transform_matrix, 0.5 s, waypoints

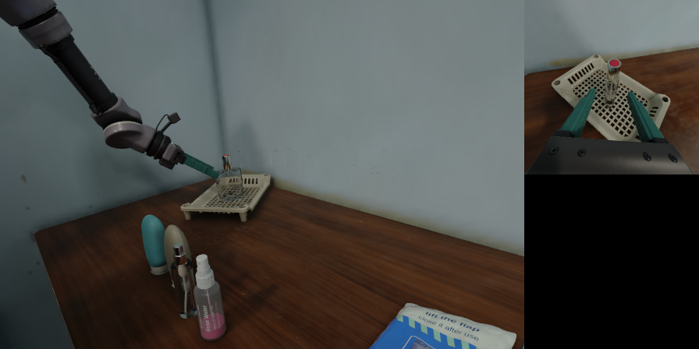R 990 -225 849, 50 -64 -59, -79 -62 0, 60. Camera 267 -607 1069, 91 30 -29, 29 -95 -8
matrix: 0.361 -0.788 0.498 0.990 -0.466 -0.615 -0.636 -0.225 0.808 -0.003 -0.590 0.849; gripper: 0.060

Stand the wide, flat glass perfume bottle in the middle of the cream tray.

matrix: 0.362 -0.788 0.497 0.966 -0.467 -0.615 -0.636 -0.196 0.807 -0.002 -0.590 0.897
